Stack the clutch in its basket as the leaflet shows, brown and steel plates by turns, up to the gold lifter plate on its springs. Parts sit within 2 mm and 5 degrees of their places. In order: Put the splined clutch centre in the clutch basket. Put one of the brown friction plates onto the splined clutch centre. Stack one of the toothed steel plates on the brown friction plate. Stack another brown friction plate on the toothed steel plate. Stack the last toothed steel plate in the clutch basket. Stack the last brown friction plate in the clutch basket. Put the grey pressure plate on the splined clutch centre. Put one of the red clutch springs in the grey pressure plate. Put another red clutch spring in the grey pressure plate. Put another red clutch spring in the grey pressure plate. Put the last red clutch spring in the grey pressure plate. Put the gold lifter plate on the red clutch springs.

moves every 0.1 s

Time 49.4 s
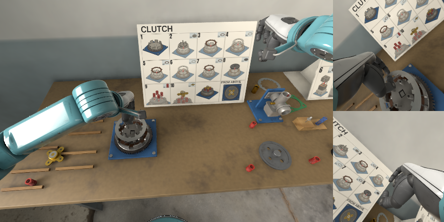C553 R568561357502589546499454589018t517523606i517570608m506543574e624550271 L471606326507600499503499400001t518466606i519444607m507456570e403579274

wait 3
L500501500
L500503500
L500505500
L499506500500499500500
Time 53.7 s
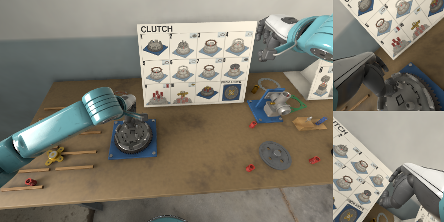C553 R568561357502589546499454589018t517523606i517570608m506543574e624550271 L470614330507600500504499400013t518473606i517433607m506456574e404581272

hold
hold
L500498500t500502500i500499500
L500489500t499504500i499497500
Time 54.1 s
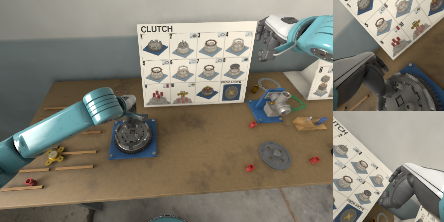C553 R567561357502589546499454589018t517523606i517570608m506543574e624550271 L470615330507600500504499400013t518473606i517433607m506456574e404581272

L499480502500501500500
L496478510502504501500
L492482519505507501500i500499500
L488487528508511501500
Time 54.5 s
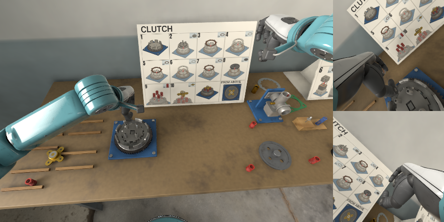C553 R567561357502589546499454589018t517523606i517570608m506543574e624550271 L469607333506600502500502400018t517476606i517430608m506456574e402578275

L485491534509514502500
L483495538508516502500
L482500541505517502500e491484504
L482505542501517502500
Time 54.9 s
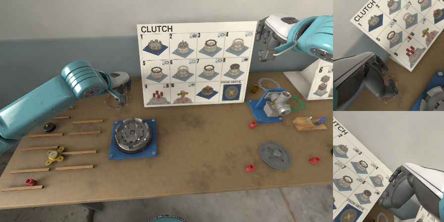C553 R568561357502589546499454589018t517523606i517570608m506543574e624550271 L462605350504599512476512404018t517476606i517430608m506456574e398572275

L482510542497517503500
L484513540494516503500
L486514536493514503500
L490511526495510503500
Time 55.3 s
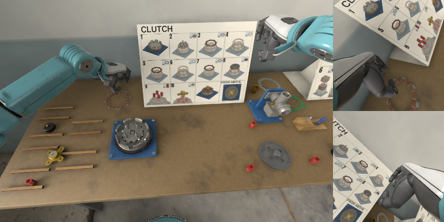C553 R568561357502589546499454589018t517523606i517570608m506543574e624550271 L455610367502600503455504411018t517476606i517430608m506456574e404566283

L494507517497507502500
L497504509
L498502505499502500500
hold
